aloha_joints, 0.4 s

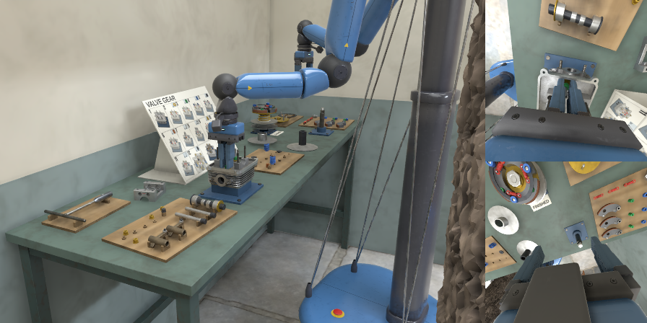R joints 20 28 80 0 -108 -20, 560 -396 265, 0 0 -100, 0 -100 0, 94. L joints 48 1 89 0 -90 -126, 321 480 108, 0 0 -100, 98 20 0, 11. Torso joints 846. Base. Camera -433 1403 484, 57 -76 -30, -80 -60 0
[0.834, 0.016, 1.551, 0.000, -1.565, -2.204, 0.11, 0.353, 0.481, 1.404, 0.000, -1.885, -0.353, 1.00, 0.846, 0.000, 0.000, 0.000]

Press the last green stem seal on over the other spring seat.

[0.838, 0.024, 1.498, 0.001, -1.527, -2.209, 0.00, 0.345, 0.484, 1.404, -0.004, -1.889, -0.346, 1.00, 0.844, 0.000, 0.000, 0.000]
